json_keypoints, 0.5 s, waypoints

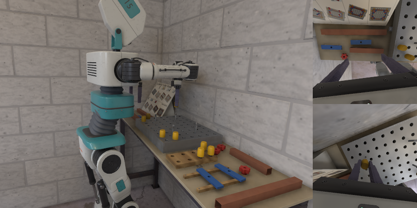R 497 -15 164, -1 -1 -100, -64 -77 1, 29. L 329 280 158, 0 1 -100, 0 -100 -1, 128. Base. Camera -353 -1058 424, 54 82 -19, 84 -54 3
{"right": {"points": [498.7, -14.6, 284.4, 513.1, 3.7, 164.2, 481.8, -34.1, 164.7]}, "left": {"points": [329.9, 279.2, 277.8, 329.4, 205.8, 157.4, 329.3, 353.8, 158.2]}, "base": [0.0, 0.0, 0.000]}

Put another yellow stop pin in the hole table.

{"right": {"points": [531.8, 46.7, 234.9, 538.0, 54.8, 114.9, 525.2, 39.4, 114.9]}, "left": {"points": [329.3, 279.8, 277.8, 329.4, 205.6, 157.9, 329.1, 353.6, 157.7]}}
